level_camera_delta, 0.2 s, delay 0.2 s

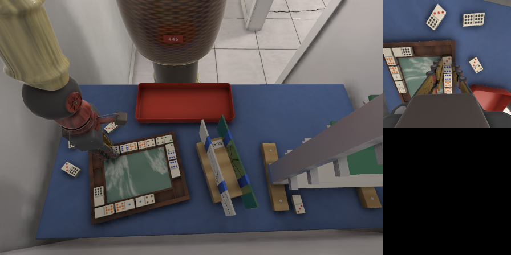R -219 572 186, 0 100 -1, -25 1 97, 24. Base. Camera 1374, 3 91 41, 100 -4 0

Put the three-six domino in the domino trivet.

R499505500500500500490 B500500500
